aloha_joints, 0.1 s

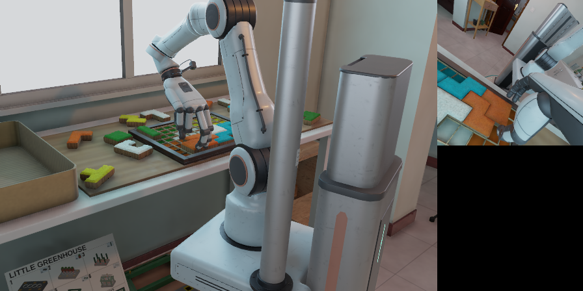R joints 27 20 96 -50 125 127, 408 -228 65, 0 1 -100, -95 30 0, 78, tips 21 17 177, 34 118 178, 9 115 178, -14 57 89, -31 56 82. Torso joints 360. Base. Camera -340 865 570, 47 -80 -37, -85 -52 4
[0.477, 0.341, 1.684, -0.871, 2.188, 2.209, 0.57, 0.021, 0.017, 0.177, 0.034, 0.118, 0.178, 0.009, 0.115, 0.178, -0.014, 0.057, 0.089, -0.031, 0.056, 0.082, 0.360, 0.000, 0.000, 0.000]

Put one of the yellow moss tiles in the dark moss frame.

[0.444, 0.315, 1.665, -0.915, 2.263, 2.163, 0.59, 0.021, 0.015, 0.177, 0.033, 0.118, 0.178, 0.009, 0.118, 0.178, -0.014, 0.057, 0.091, -0.030, 0.056, 0.084, 0.360, 0.000, 0.000, 0.000]
